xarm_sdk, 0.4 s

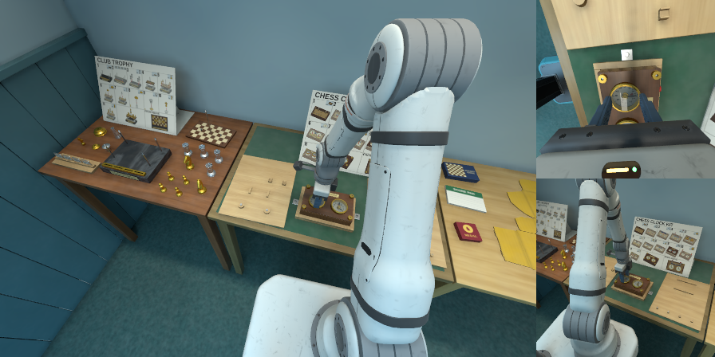R 471 89 73, 0 0 -100, 100 -4 0, 49. Base. Camera -3 166 764, 60 13 -79, 21 -98 0
arm.set_servo_cartesian([471.1, 89.2, 73.2, 179.7, 0.2, 87.6])
arm.set_gripper_position(378)
base.move(0.0, 0.0, 0.0)

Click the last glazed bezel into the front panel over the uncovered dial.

arm.set_servo_cartesian([471.0, 89.2, 58.8, 179.8, 0.2, 87.6])
